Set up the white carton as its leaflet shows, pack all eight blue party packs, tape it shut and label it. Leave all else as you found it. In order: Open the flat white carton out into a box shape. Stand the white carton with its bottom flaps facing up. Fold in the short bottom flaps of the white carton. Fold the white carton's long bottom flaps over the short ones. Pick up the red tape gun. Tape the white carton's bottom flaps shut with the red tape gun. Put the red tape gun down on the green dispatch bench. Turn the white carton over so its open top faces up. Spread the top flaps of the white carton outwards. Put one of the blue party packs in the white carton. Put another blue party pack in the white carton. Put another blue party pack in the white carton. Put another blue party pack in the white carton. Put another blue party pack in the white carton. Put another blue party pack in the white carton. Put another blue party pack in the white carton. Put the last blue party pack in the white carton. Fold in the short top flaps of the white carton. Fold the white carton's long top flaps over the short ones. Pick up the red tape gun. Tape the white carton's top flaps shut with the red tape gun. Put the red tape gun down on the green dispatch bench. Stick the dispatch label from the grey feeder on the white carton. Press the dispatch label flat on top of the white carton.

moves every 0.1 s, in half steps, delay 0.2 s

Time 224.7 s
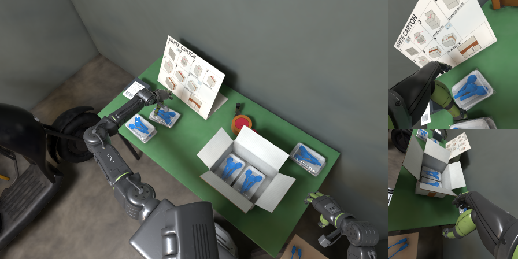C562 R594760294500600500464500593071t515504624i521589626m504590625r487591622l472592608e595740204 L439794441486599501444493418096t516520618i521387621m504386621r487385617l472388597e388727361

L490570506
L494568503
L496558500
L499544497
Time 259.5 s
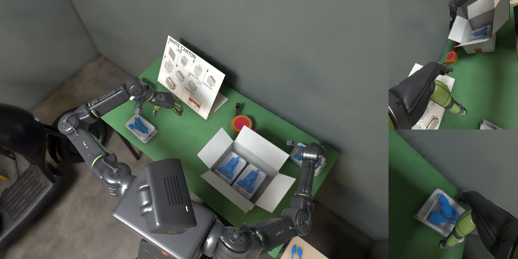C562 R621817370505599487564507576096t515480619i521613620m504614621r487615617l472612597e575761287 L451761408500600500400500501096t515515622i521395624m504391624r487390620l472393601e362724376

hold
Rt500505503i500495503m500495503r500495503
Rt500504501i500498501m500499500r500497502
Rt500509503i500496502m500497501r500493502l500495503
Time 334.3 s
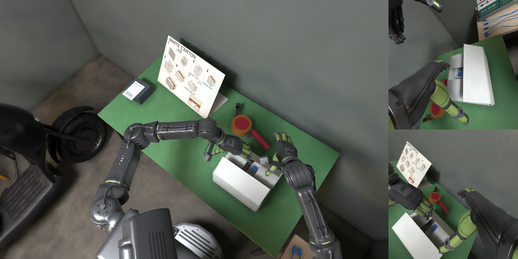C562 R556731343473595518532491594096t513471613i521627609m504628610r487627608l470621588e580722245 L521765357498600500401498516096t515528614i521378614m504378616r488378612l472383593e426735367

R504372498520504542500t501499498 L492540609503450499500
R504374498518502545500 L492552604503450499500
R502374497518500545500 L493560600503450499500
R502376497517500547500 L491566594503452499500
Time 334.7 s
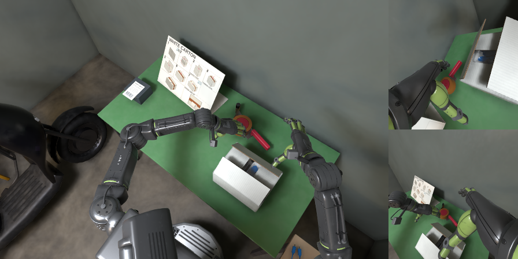C562 R557703343447578532538488592096t515464606i521630607m504630608r487630604l470624585e580717244 L519772382499600500402499478096t515528614i521378614m504378615r488377611l471382591e422736367

R501376498516498549500e491468527 L492568593501452498500
R503378499513496549500 L495566588501454498500
R503376499515494550500 L494562582503456499500
R506382494513494554500 L494552566503464499500
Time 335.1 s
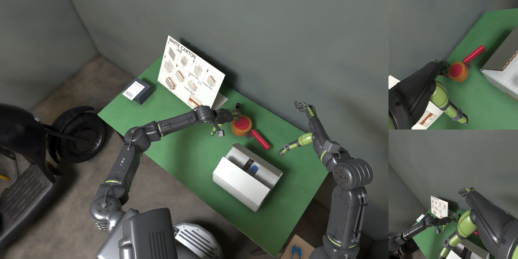C562 R557676343423551539540491591096t515464606i521630607m504630608r487630604l470624585e579711249 L518787403500600499417499445096t515528614i521378614m504378615r488377611l471382591e424740366

R509386489513492556500 L495538548503474499500
R518428478513490556500 L498520527503484499500
R528494463512488555500 L499506509
R532554465510486554500
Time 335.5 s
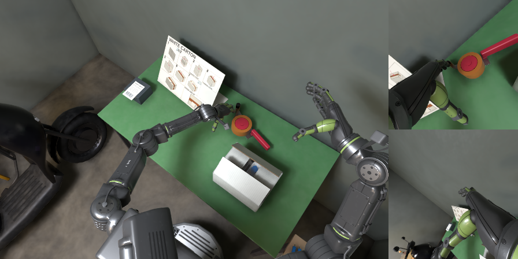C562 R558650341408513537537498593096t515464606i521630607m504630608r487630604l470624585e575705256 L517797416500600500432500426096t515528614i521378614m504378615r488377611l471382591e432743363

R519586479510484554500e514622469
R504588493508484546500
R497570498506488534500
R493542500505492519500
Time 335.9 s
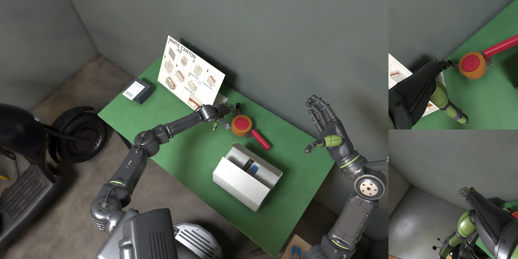C562 R564660336408473527527505596096t515464606i521630607m504630608r487630604l470624585e579725251 L518798417500600500433500425096t515528614i521378614m504378615r488377611l471382591e433744362

R493518500502496508500
hold
R497498498
hold
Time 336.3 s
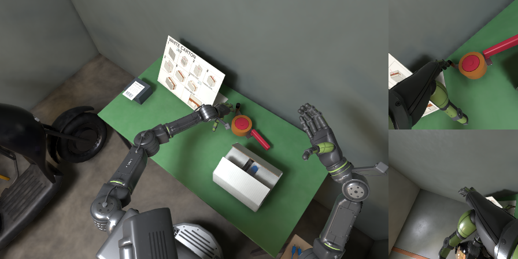C562 R564668335411460522521505598096t515464606i521630607m504630608r487630604l470624585e577738249 L517798417500600500433500425096t515528614i521378614m504378615r488377611l471382591e433744362

hold
hold
R493498500
hold
hold
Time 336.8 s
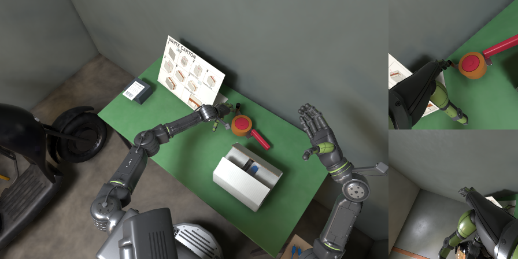C562 R564668336411460522521505598096t515464606i521630607m504630608r487630604l470624585e577738249 L517798417500600500433500425096t515528614i521378614m504378615r488377611l471382591e433744362

hold
B500501499
B504506489
B511516472
B518526455
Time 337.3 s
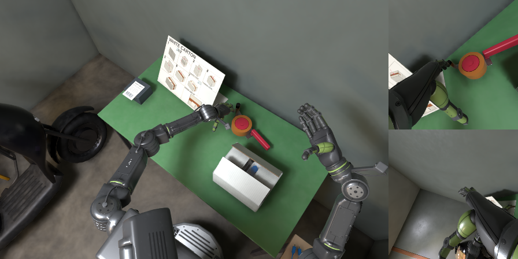C562 R563668336411460522521505598096t515464606i521630607m504630608r487630604l470624585e577738249 L518798417500600500433500426096t515528614i521378614m504378615r488377611l471382591e433744362

B522532445
B523533444
B520530451
B514521465
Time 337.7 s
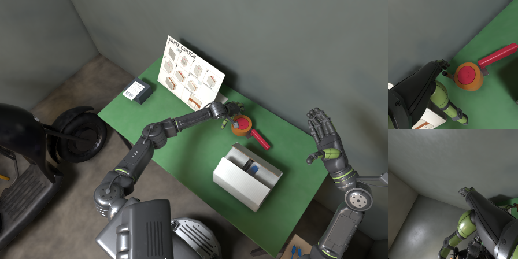C562 R568668333414461532533505594096t515464606i521630607m504630608r487630604l470624585e572738246 L532798419500600500425500434096t515528614i521378614m504378615r488377611l471382591e442744374

B507509483
hold
hold
L498496496500500500500
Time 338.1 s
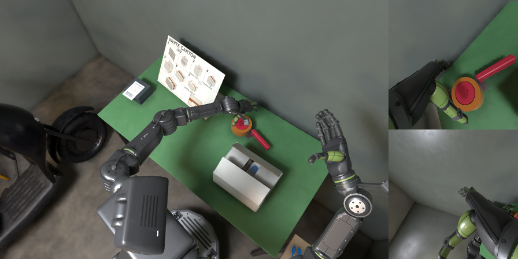C562 R572668332418461542543506590096t515464606i521630607m504630608r487630604l470624585e566738242 L546798421500600500418500442096t515528614i521378614m504378615r488377611l471382591e451744386

R494498506
hold
hold
hold
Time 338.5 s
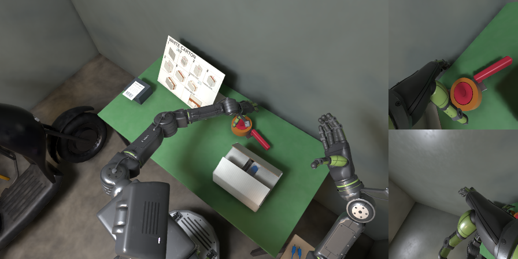C562 R573668329418460541543505590096t515464606i521630607m504630608r487630604l470624585e567738242 L546797419500600500418500442096t515528614i521378614m504378615r488377611l471382591e452744385

hold
hold
hold
Rt513508507i501502499m500501500
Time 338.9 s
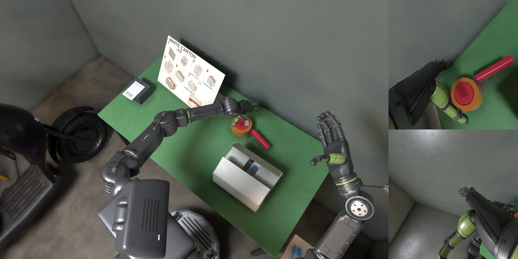C562 R572668330418461541543505590096t515464606i521630607m504630608r487630604l470624585e567738242 L546798419500600500418500442096t515528614i521378614m504378615r488377611l471382591e452744385

Rt545536511i503506496m500503501r500503500
Rt565570500i504510493m500515499r498508498l497501499
Rt554597477i505511492m500520494r497509497l494500500
Rt511603460i503507494m500517494r496510494l492499500
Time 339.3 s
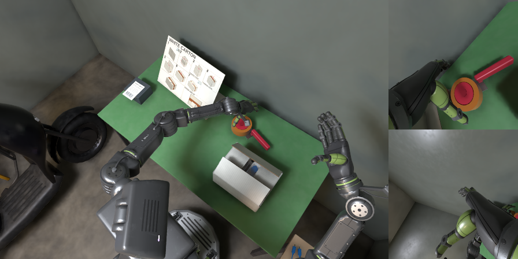C562 R572668330418461541543505590096t542482616i523634604m504633609r487632604l469624585e567738242 L546798419500600500418500442096t515528614i521378614m504378615r488377611l471382591e452744385

Rt480578463i502503497l493499500
Rt473542480r498504497
Rt484513497i500494505m500497503r499501500
Rt494502502i498473515m501481513r500491508l500497503
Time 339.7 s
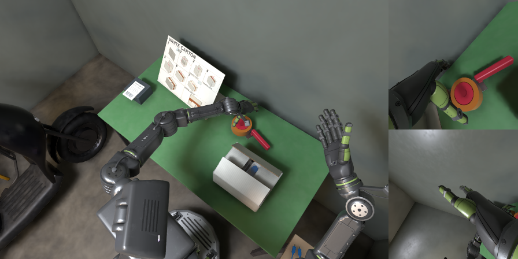C562 R572668330418461541543505590045t577588579i526643598m504653602r483643598l462623585e567738242 L546798419500600500418500442096t515528614i521378614m504378615r488377611l471382591e452744385

Rt501497504i497450513m501455517r502468517l503484512
Rt502496503i497449502m501444508r503449512l506463513
Rt502497502i498467495m500455498r503449499l506457504
Rt503497501i499487496m500476494r502465493l505465497
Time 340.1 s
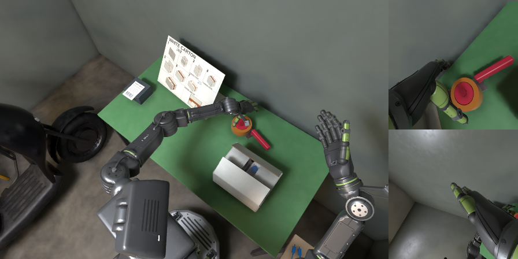C562 R572668330418461541543505590009t561601576i525616612m505633616r483633607l461619589e567738242 L546798419500600500418500442096t515528614i521378614m504378615r488377611l471382591e452744385

Ri500494497m500491497l502482495
Rt501498502m500494497r501494498l501492498
Rl501496498 L497500498
Rm500498498r500499499 L492514498
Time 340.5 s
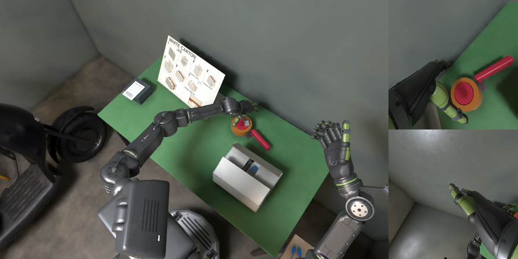C562 R572668330418461541543505590000t564597578i523583607m505588614r486581607l468573594e567738242 L546798419500600500418500442096t515528614i521378614m504378615r488377611l471382591e452744385

L489530498r500501501l500501501
L487544499t500496502i500502501m500502501
L488548497500502500500t500499501m500501501
L490546497t500497502
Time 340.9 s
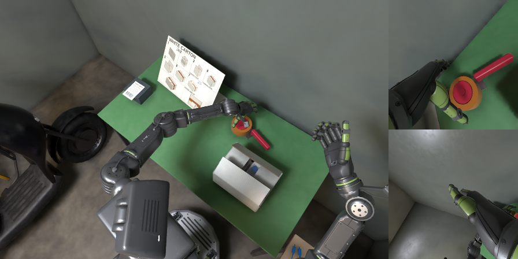C562 R572668330418461541543505590000t564596580i523580605m505584611r487578606l469569592e567738242 L545801419500600500418500442096t515528614i521378614m504378615r488377612l471382591e451745385

L494544499t500495502i500503501m500502500
L497538498t500501499i500500501m500501500
L497532498i500499500
L497524501m500499500
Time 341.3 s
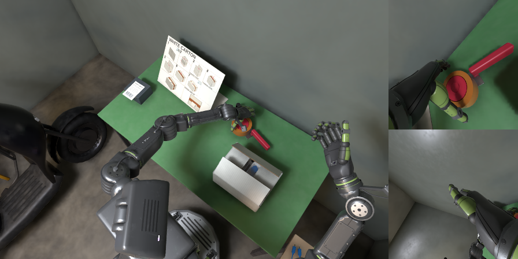C562 R572668330418461541543505590000t564596580i523580605m505584611r487578606l469569592e567738242 L544812419500600500418500443096t515525616i521380615m504379616r488378612l471382592e451750383

L497520498
L497512498
hold
hold
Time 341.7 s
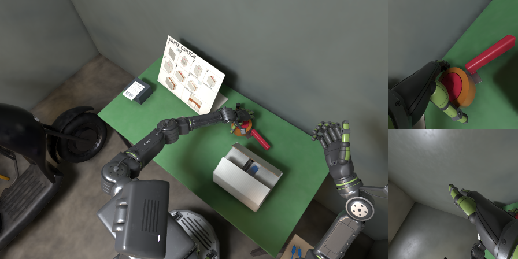C562 R572668330418461541543505590000t564596580i523580605m505584611r487578606l469569592e567738242 L544818419500600500418500443096t515526614i521380615m504380616r488378612l471382592e453753380

Lt500498502i500505504m500504504r500505504l501503503
Lt500495503
Li500506504m500505504r500506504l500504504
Li500507504m500507504r500507504l500505504
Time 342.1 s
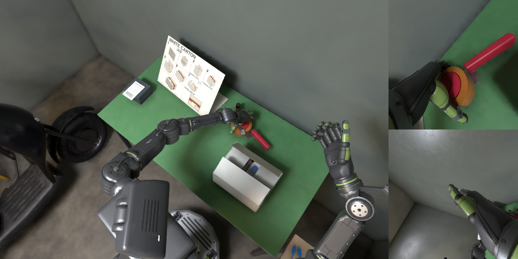C562 R572668330418461541543505590000t564596580i523580605m505584611r487578606l469569592e567738242 L544819419500600500418500443096t515526615i521381617m504381618r488380614l472384593e453753380

Li500507504m500507504r500506504l500505504
Lt500499501m500506503r500506503l500505504
Lt500498502i500500499m500506503r500506503l500505503
L497498498t500497502i500498499m500506502r500506502l500504503
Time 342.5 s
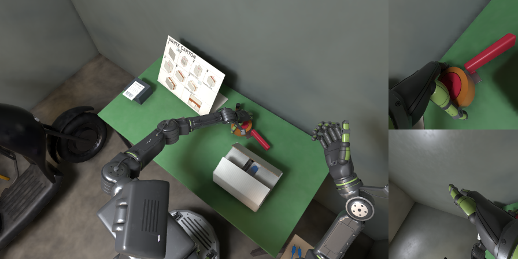C562 R572668330418460541543505590000t564596580i523580605m505584611r487578606l469569592e567738242 L544819419500600500418500443096t515521618i521389622m504390624r488389620l472390598e453753380

Lt500499500m500506501r500505501l500506504
Lt500502498m500505500r500505500l500504503
Lm500505500r499505500l500504503
Lt500494502i500505502m500501500r499502500
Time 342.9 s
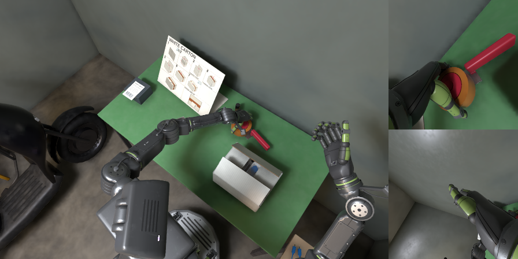C562 R572668330418461541543505590000t564596580i523580605m505584611r487578606l469569592e567738242 L544819419500600500418500443096t515519619i521387621m504396625r488395621l472395602e453753380

Lt500479507i500512504m500504501
Lt501466507i500519505m500508501r500499500
Lt501465505i499519504m500513501
Li499520505m500516501r500501500l500501501
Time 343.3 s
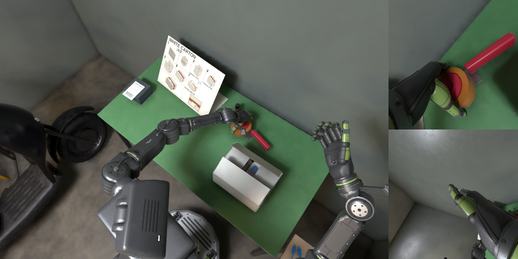C562 R572668330418460541543505590000t564596580i523580605m505584611r487578606l469569592e567738242 L544819419500600500418500443096t515515620i521391622m504397625r487398621l472398604e453753380

Li499521505m500518500r500501500
hold
Lt499472503
hold
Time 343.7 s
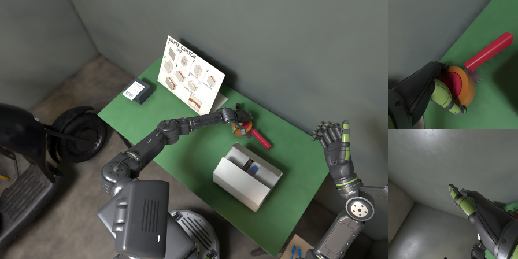C562 R572668330418460541543505590000t564596580i523580605m505584611r487578606l469569592e567738242 L544818419500600500418500443096t516510622i521391622m504395625r487398621l472400604e453753380

hold
hold
Lt498472503i499523506m501519501r501504501
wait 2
Lt497472502i499526506r500505501
Li499525506
hold
